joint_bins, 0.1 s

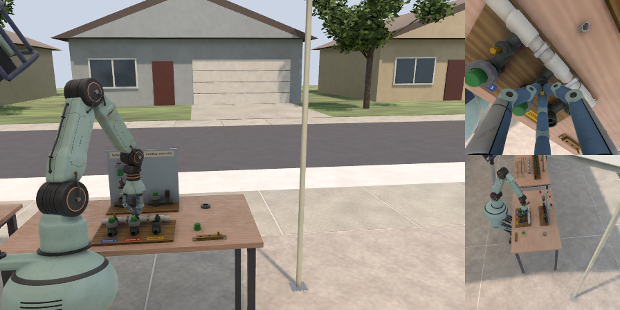R joints 27 11 128 10 31 38, 306 -165 83, 0 0 -100, 30 -95 0, 5, tips 0 -11 147, 9 5 147, -9 5 147. Torso joints 160. Base. Camera -1206 -464 685, 97 -8 -23, -9 -100 -1

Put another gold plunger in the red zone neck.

128 128 128 128 128 128 16 128 126 128 130 129 128 126 129 128 128 128 128 128
